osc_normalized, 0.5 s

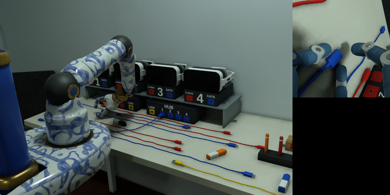R 544 353 24, -8 82 -57, 80 39 45, 35, tips 0 -25 147, 22 13 147, -22 13 147. Base. Camera -520 -771 612, 75 57 -33, 58 -81 -6

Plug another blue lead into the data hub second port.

[0.001, -0.004, -0.041, 0.000, 0.000, 0.000, 0.86, 0.000, 0.070, -0.014, -0.074, -0.042, -0.023, 0.075, -0.045, -0.023, 0.000, 0.000, 0.000]
